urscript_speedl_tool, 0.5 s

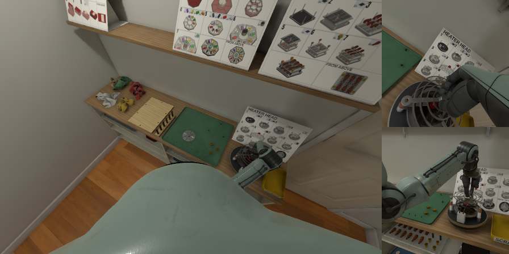R 400 768 312, 0 100 0, 55 -1 83, 11, tips 19 40 148, 31 69 149, 8 72 149, -13 51 68. Base. Camera 1807, 0 83 56, 100 0 0

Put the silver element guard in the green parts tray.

speedl(in_tool([0.029, 0.007, -0.002, 0.00, 0.00, 0.00]), a=5)
rq_move(255)
set_thumb([0.000, 0.000, 0.000])
set_index([0.000, 0.000, 0.000])
set_middle([0.000, 0.000, 0.000])
set_ring([0.000, 0.000, 0.000])
set_base([0.000, 0.000, 0.000])
